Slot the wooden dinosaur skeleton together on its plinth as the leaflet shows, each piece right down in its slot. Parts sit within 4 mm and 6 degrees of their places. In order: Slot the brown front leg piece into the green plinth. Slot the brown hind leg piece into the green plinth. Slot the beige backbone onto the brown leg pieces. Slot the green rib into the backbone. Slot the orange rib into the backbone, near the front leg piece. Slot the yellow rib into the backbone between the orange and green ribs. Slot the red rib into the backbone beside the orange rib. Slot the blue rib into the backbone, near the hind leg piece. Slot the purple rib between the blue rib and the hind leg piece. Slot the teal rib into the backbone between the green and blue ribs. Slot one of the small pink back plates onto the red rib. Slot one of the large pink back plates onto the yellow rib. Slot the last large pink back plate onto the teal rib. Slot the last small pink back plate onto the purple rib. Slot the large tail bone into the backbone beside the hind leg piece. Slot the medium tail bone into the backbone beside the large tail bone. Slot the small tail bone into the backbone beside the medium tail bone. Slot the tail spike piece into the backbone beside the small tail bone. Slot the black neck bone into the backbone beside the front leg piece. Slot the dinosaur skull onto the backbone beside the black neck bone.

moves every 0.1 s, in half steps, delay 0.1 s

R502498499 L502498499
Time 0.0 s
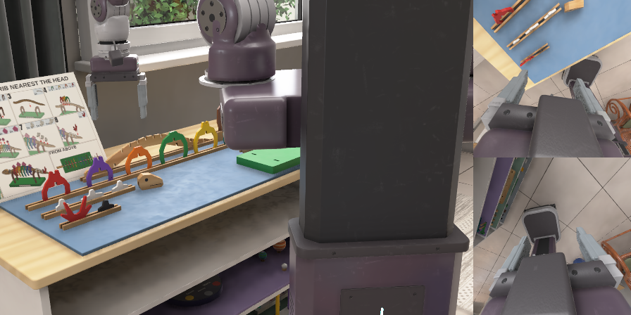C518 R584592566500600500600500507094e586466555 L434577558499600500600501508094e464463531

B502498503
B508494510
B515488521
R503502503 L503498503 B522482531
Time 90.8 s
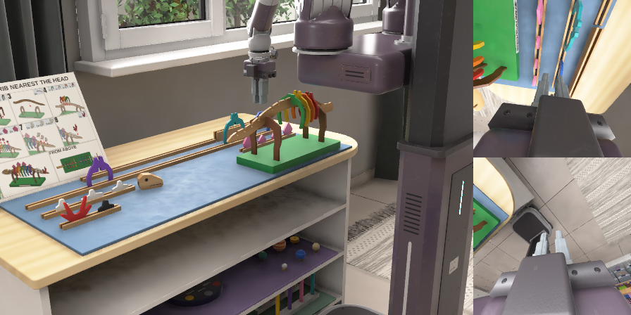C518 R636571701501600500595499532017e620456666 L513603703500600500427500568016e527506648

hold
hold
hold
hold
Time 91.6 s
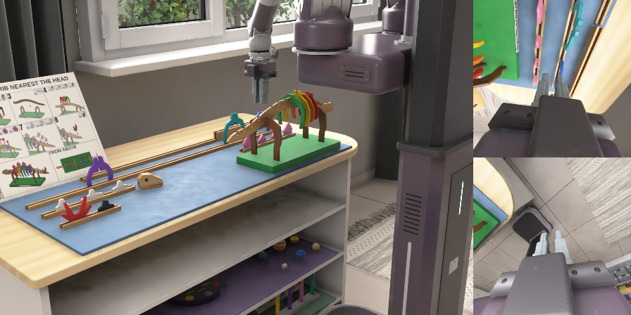C518 R637571702500600500595500532017e621456667 L514603704499600501427499568016e527507648

L492522521511500510500
L494522517508500509500
L497520511506500506500
L498512504
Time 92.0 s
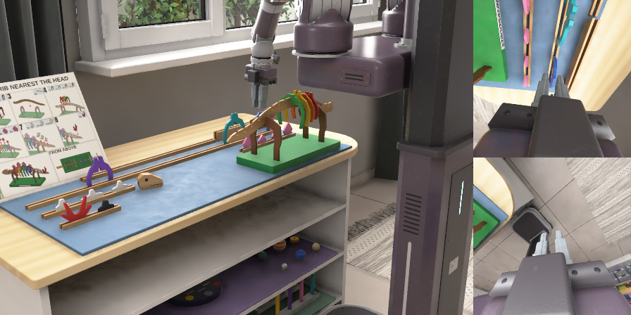C518 R637571702500600500595500532017e620457666 L513609709493600507427490568016e529512649

hold
L499500498501500502500
hold
L501498497
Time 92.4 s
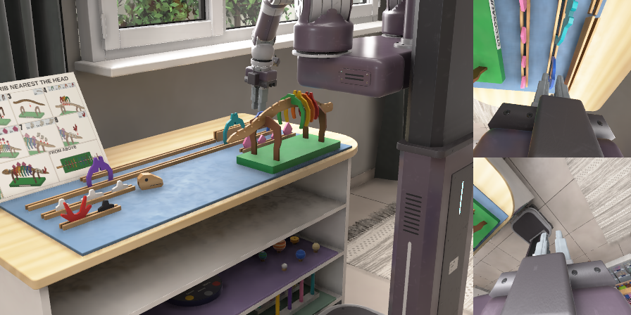C518 R637571702500600500595500532017e620457666 L512610709492599508427489568016e529514649

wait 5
L501498497500500500514
hold
hold
hold
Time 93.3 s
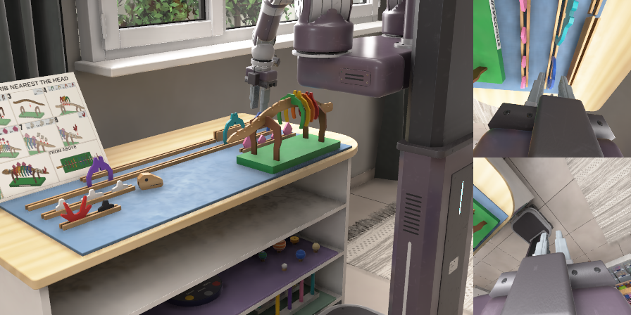C518 R637571702500600500595500532017e620457666 L512610709492599508427489568030e529514649

L500502496
L500508493
L500516493
L498520497
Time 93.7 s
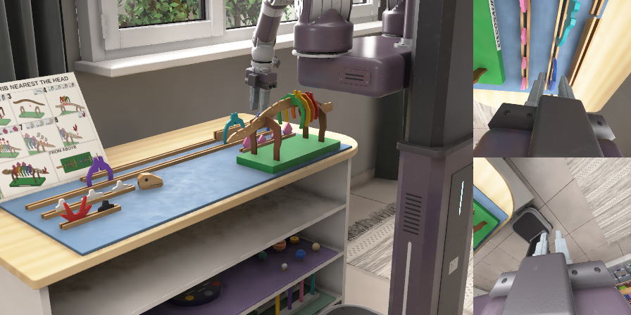C518 R637571702500600500595500532017e620457666 L512611709492599507427489568030e529514649

L497520499500500500500
L499520498
L499514498
L499508498
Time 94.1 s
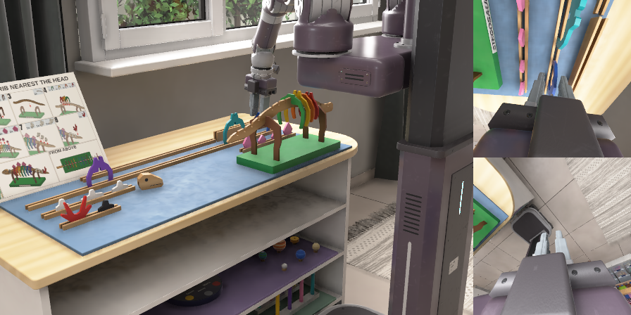C518 R637571702500600500595500532017e620457666 L512616709492599507427489568030e529519650

L499504498
hold
hold
L501498497500500500470
hold
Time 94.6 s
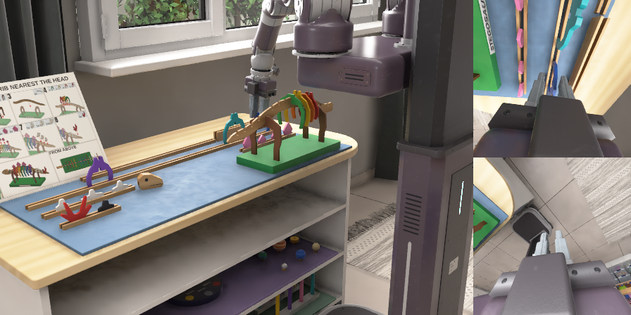C518 R637571702500600500595500532017e620457666 L512617709492599507427489568030e528520650

hold
hold
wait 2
L501476497
L500450493500504500500
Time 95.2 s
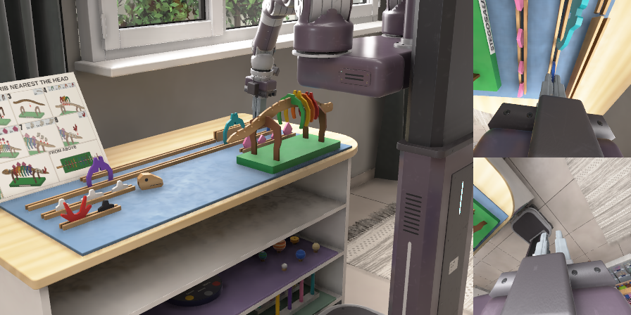C518 R637571702500600500595500532017e620457666 L512617709492599507427489568005e529521650

L504422479500516500500
L508404463499528498500
L508396444496542498500
L511398428493554497500
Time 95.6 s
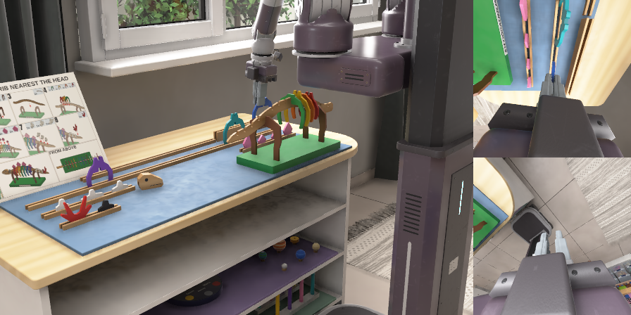C518 R637571702500600500595500532017e620457666 L513602705493599509436489576005e529503647

L514402419493564497500
L516408414493570497500
L517418408492572498500
L516430406490574499500
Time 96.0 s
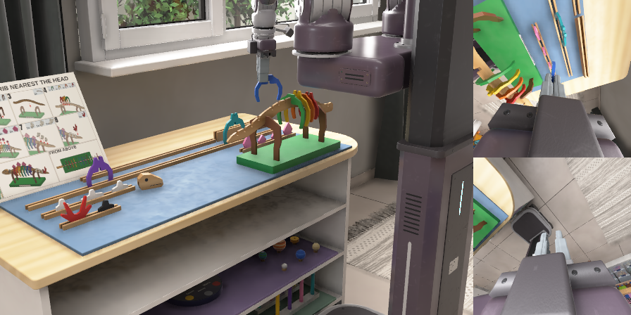C518 R637571702500600500595500532017e620457666 L516581689498600509477491597005e529477634

L515446405491574501500
L514460407493574500500
L513482413493568500500
L511504421494562501500
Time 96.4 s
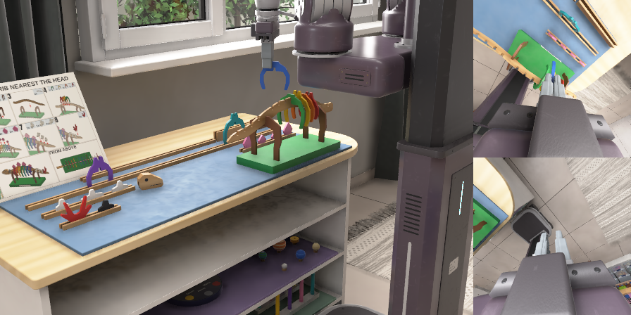C518 R637571702500600500595500532017e620457666 L519569669500600504533496594005e532462620

L510536436494550501500
L506562452496538500500
L503568470498522501500
L502560487
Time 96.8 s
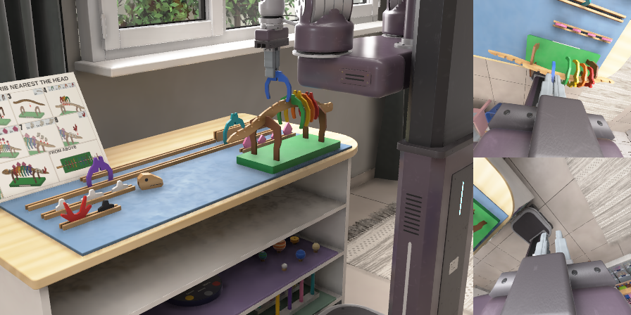C518 R637571702500600500595500532017e620457666 L521576655500600500566500575005e532462618

L500544496500502500500
L500526496
L500510496
hold
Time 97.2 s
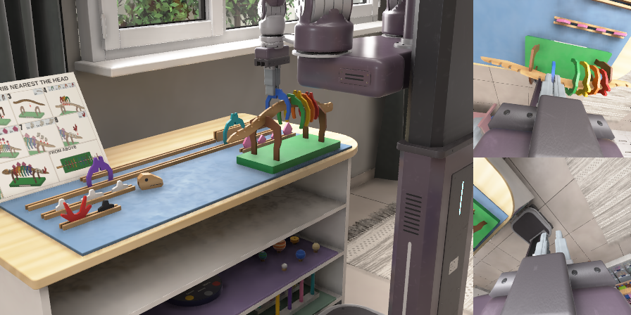C518 R637571702500600500595500532017e620457666 L521587654500600500569500573005e530468623

L499498498
hold
hold
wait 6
L502500499501500502500
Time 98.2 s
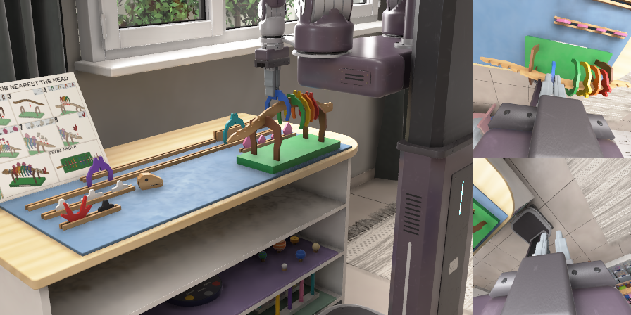C518 R637571702500600500595500532017e620457666 L521587654500600500569500573005e530468623

L502504499
L502506499501500502500
L500508500
L499508498
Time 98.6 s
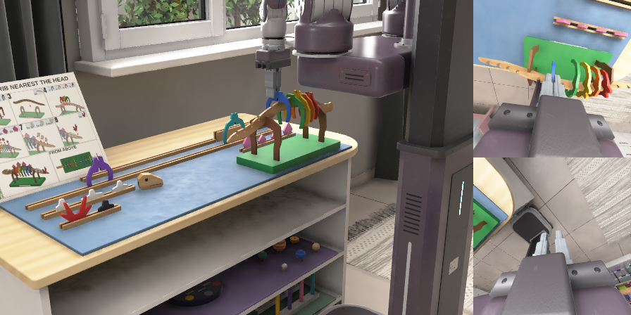C518 R637571702500600500595500532017e620457666 L522588654499600500569500573005e531469624

L498508497
L500510496
L501510497
L499508498
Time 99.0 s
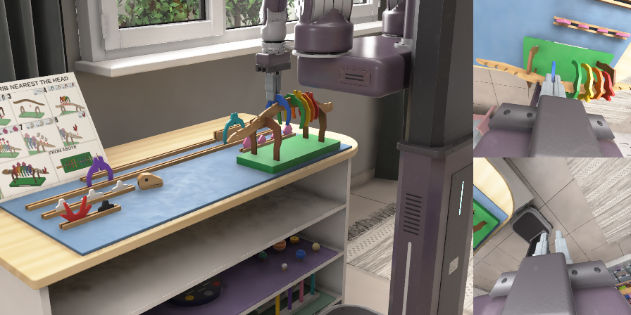C518 R637571702500600500595500532017e620457666 L522591654499600500569500573005e530470625

L499508498
L499510498
L499510498
L501506497
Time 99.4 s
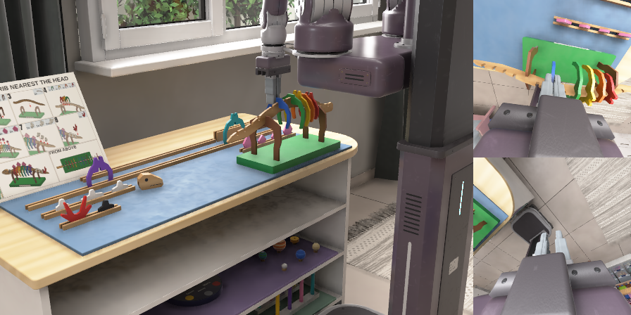C518 R637571702500600500595500532017e620457666 L522593654499600500569500573005e530472626

hold
hold
hold
L499500498500500500515
L499500498500500500511
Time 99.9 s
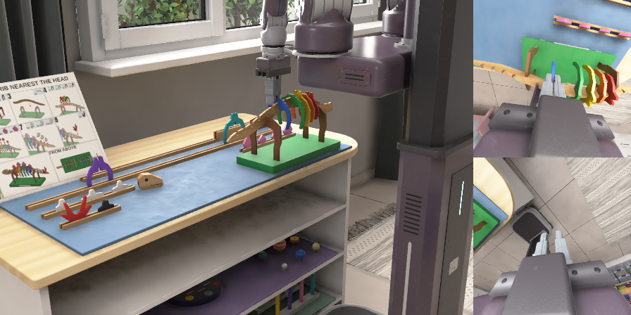C518 R637571702500600500595500532017e620457666 L522593654499600500569500573005e530473626

hold
hold
hold
hold
L498488497
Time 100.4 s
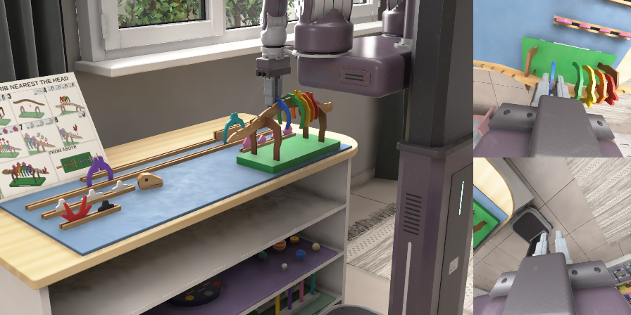C518 R637571702500600500595500532017e620457666 L522593654499600500569500573016e530473627

L498468497
L491454493502504499500
L477450486500510500500
L451456476500520500500
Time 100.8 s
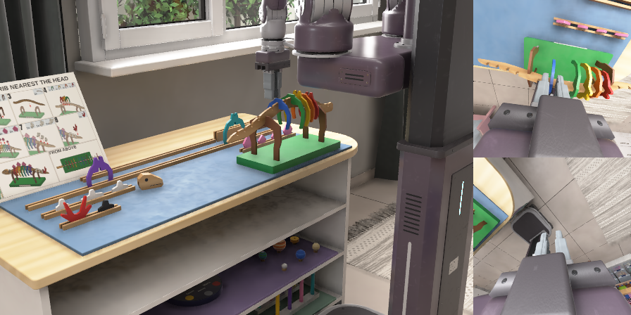C518 R637571702500600500595500532017e620457666 L521587654499600501570500572016e530468623

L422468463500532500500
L404482453498538501500
L395496449497542502500
L392504448498544501500
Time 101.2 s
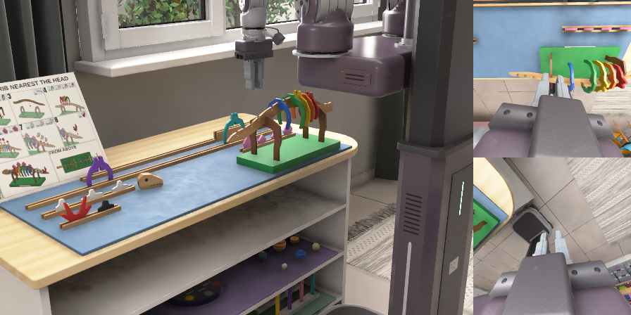C518 R637571702500600500595500532017e620457666 L506580647499600501583500555016e523463615

L393510445498544501500
L392514448498544504500
L392518448499544505500
L394520447499544503500
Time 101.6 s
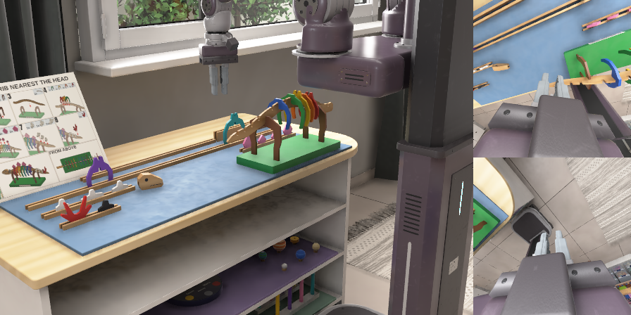C518 R637571702500600500595500532017e620457666 L482582636499600501597500525016e509466609

L394524447499544503500
L394526447500544504500
L395530449500542504500
L396532451499542505500
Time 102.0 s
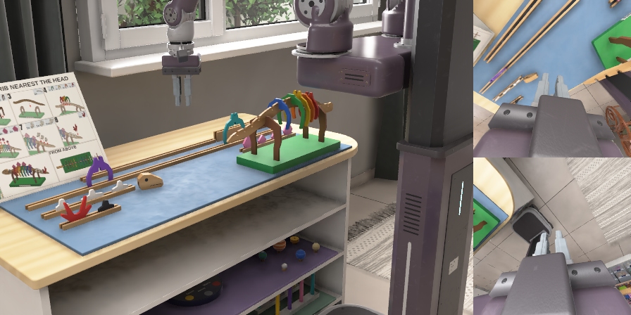C518 R637571702500600500595500532017e620457666 L459587625499600501600501491016e494474603

L396534451499542505500
L397536450499542503500
L398540451499542503500
L404544453500540504500
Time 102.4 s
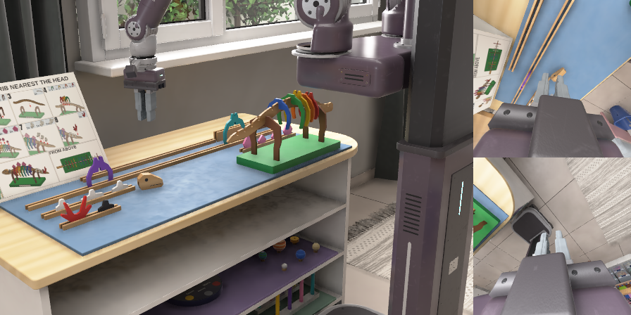C518 R637571702500600500595500532017e620457666 L436594614498600502592502461016e481487596

L414546458500536504500
L430544465500530504500
L447540474500522504500
L466534483500514504500
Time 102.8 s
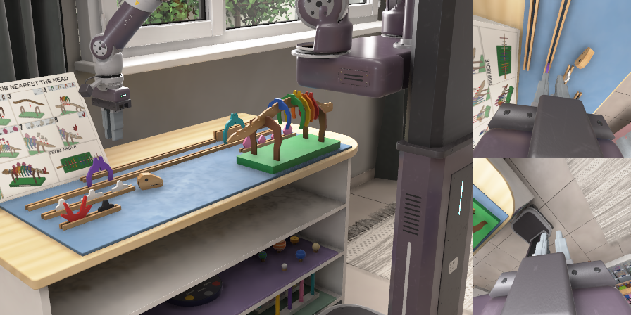C518 R636571702500600500595500532017e620457666 L417604605498600502578503437016e471505591

L485526490
L495516496501502502500
hold
hold
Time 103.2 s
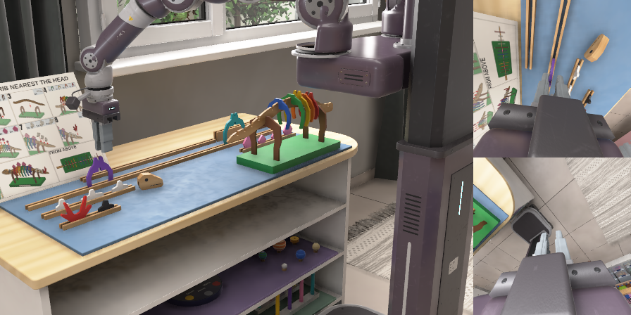C518 R637571702500600500595500532017e620457666 L412610603497600503573504432016e469513589

hold
hold
hold
L504500502
hold
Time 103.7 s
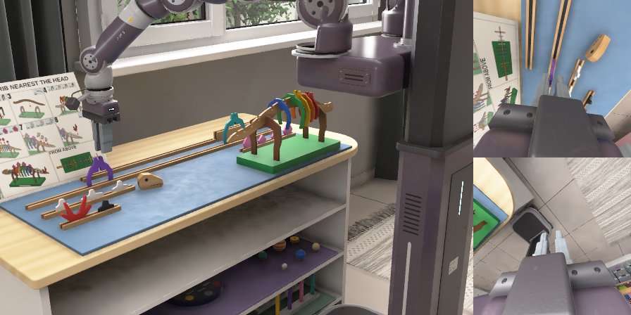C518 R637571702500600500595500532017e620457666 L412610603497600503573504432016e469513589

hold
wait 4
L502498499500500500504
hold
hold
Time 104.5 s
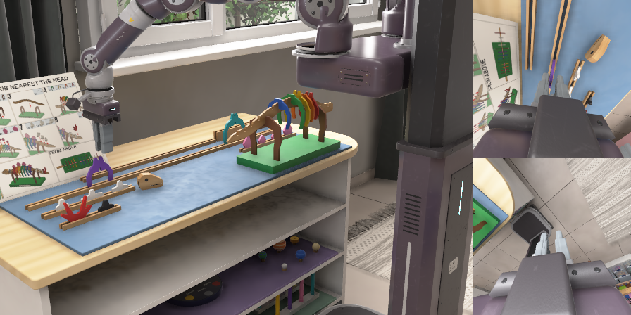C518 R637571702500600500595500532017e620457666 L412610603497600503573504432018e469513589

hold
L502506499
L502520499
L502532499498502501500
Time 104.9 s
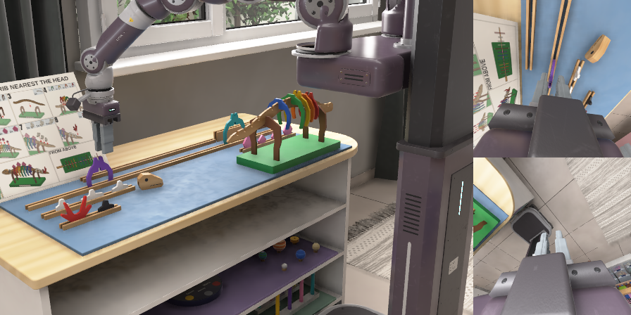C518 R637571702500600500595500532017e620457666 L412611603497600503573504432020e469514589

L502532499
L502526499
L503518498
L503508498
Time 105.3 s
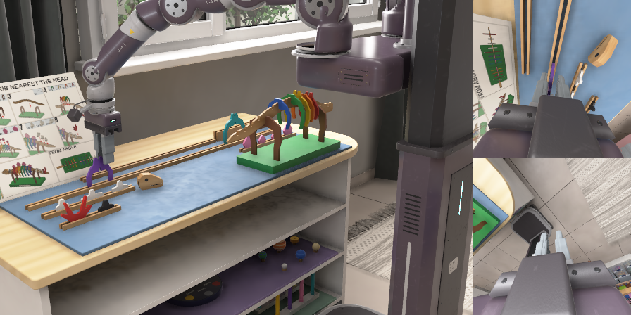C518 R636571702500600500595500532017e620457666 L412618603497600502573504431020e469521589

L502502499
hold
hold
hold
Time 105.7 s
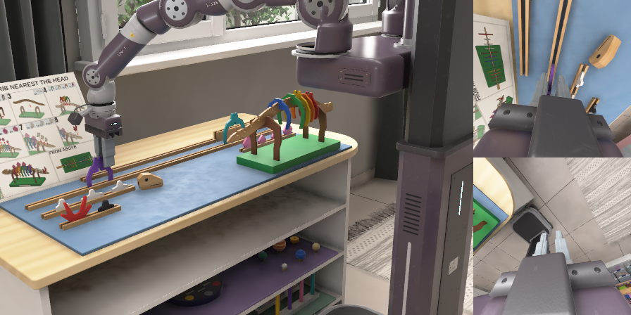C518 R637571702500600500595500532017e620457666 L412619603497600502573504431020e469522589

L502498499500500500480
hold
hold
hold
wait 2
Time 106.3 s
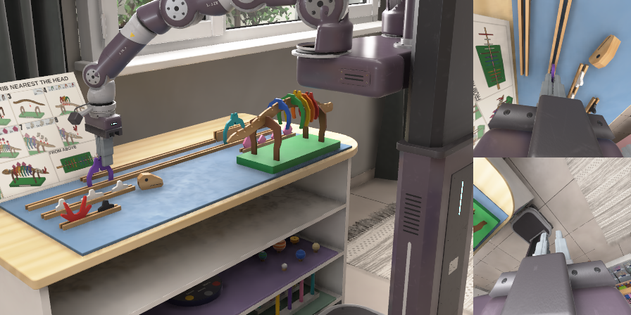C518 R637571702500600500595500532017e620457666 L412619603497600502573504431005e469522590

L503478501
L509456504500496500500
L533440513500486500500
L561434524499474498500
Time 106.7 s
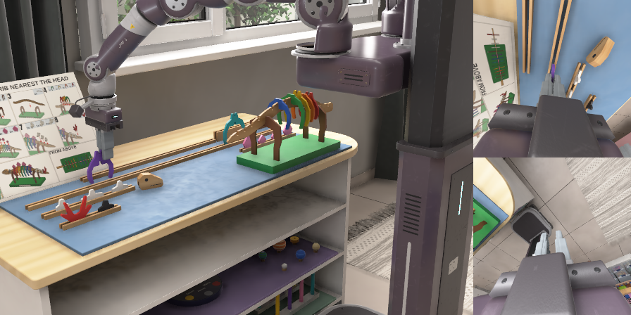C518 R636571702500600500595500532017e620457666 L414614604496600502575504434005e469516590

L584432536501466497500
L600434543500458496500
L606440544500456496500
L608446545500454496500
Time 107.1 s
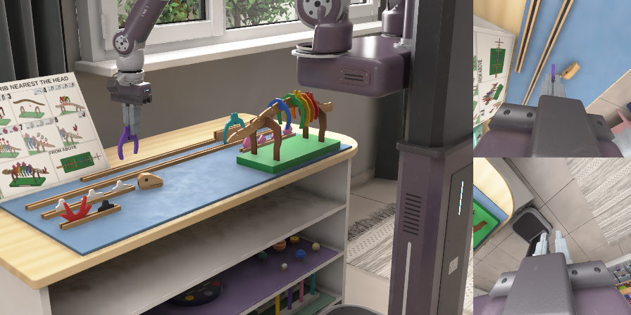C518 R637571702500600500595500532017e620457666 L432600612496600501590504457005e477494595

L611450545500454496500
L612452547500454496500
L612456547500452496500
L614458546500452496500
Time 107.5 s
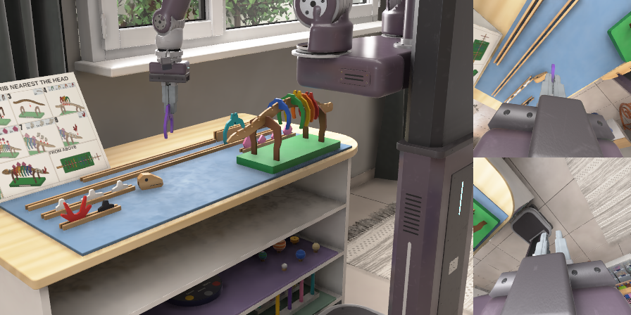C518 R637571702500600500595500532017e620457666 L456589622496600500599504490005e491477601

L614460546500452496500
L613466549500452496500
L614470550502450496500
L616474549502450496500
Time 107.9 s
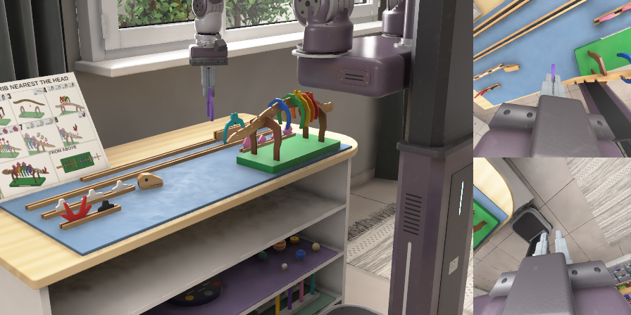C518 R637571702500600500595500532017e620457666 L481581633497600499596503527005e507467607

L617478547501450495500
L615486548502452496500
L603502543501456497500
L587518536501462497500
